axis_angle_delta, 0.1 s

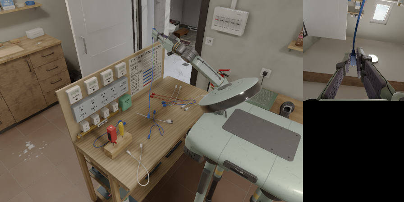R 705 -235 1467, 96 0 27, 4 99 -13, 13. Base. Camera -45 738 1919, 49 -62 -62, -78 -63 1

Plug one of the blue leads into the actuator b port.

position: 4.4 -1.3 -1.1; rotation: 0.05 -0.33 -0.94 9.0; gripper: 0.0
base: 0.0 0.0 0.0
